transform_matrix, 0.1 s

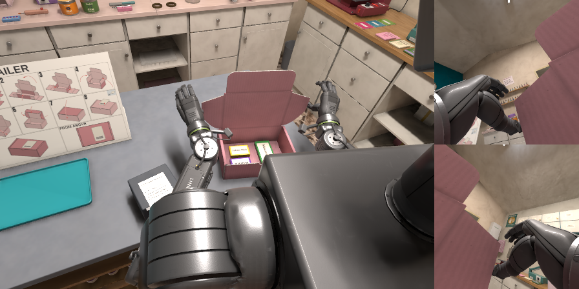R 598 -219 194, 94 0 -35, 33 -34 88, 58, tips 13 4 105, 17 74 105, 4 74 105, -11 75 103, -23 76 91. L 593 184 197, 94 1 -34, -32 -34 -88, 61, tips 13 -2 105, 18 -77 106, 3 -76 105, -10 -76 102, -23 -76 91. Base. Camera -29 213 685, 65 -12 -75, -13 -99 5
right matrix: 0.114 0.328 0.938 0.598 0.941 -0.339 0.004 -0.219 0.320 0.881 -0.348 0.194; gripper: 0.058; thumb: 0.013 0.004 0.105; index: 0.017 0.074 0.105; middle: 0.004 0.074 0.105; ring: -0.011 0.075 0.103; little: -0.023 0.076 0.091
left matrix: 0.127 -0.318 0.940 0.593 -0.939 -0.343 0.011 0.184 0.318 -0.884 -0.342 0.197; gripper: 0.061; thumb: 0.013 -0.002 0.105; index: 0.018 -0.077 0.106; middle: 0.003 -0.076 0.105; ring: -0.010 -0.076 0.102; little: -0.023 -0.076 0.091
base: 0.000 0.000 0.000

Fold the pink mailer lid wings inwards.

right matrix: 0.114 0.329 0.938 0.597 0.941 -0.339 0.004 -0.212 0.320 0.881 -0.348 0.194; gripper: 0.057; thumb: 0.013 0.004 0.104; little: -0.023 0.076 0.092
left matrix: 0.118 -0.318 0.941 0.593 -0.938 -0.346 0.000 0.178 0.326 -0.882 -0.339 0.198; gripper: 0.060; thumb: 0.013 -0.001 0.105; index: 0.018 -0.078 0.106; ring: -0.010 -0.075 0.102; little: -0.023 -0.077 0.091
